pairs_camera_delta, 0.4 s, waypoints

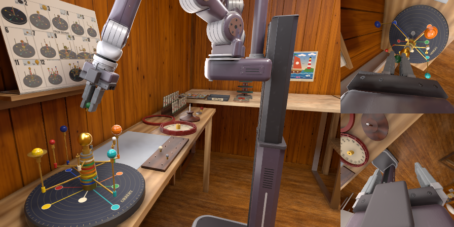R 309 -235 1456, 0 97 24, 75 -16 64, 94. L -247 -23 652, -41 89 19, 89 43 -13, 18. Base. Camera 426, 0 -97 -24

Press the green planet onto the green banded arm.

R: position x=+0 y=+0 z=+0 | L: position x=+15 y=+12 z=+4 rotation rx=+4.9 ry=+2.9 rz=-6.2 grip=-18 | base forward=+0 left=+0 turn_left=+0.0
